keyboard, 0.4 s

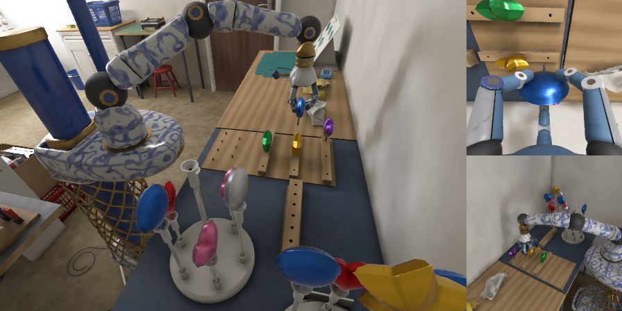R 212 425 768, 1 100 1, 69 -1 72, 39, tips 0 -28 146, 24 13 146, -24 14 147. Base. Camera 600, -4 64 77, 100 7 0

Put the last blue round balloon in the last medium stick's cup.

> a30 r76 s45 x14 thumb -1 -1 1 index 1 1 1 middle -1 0 0
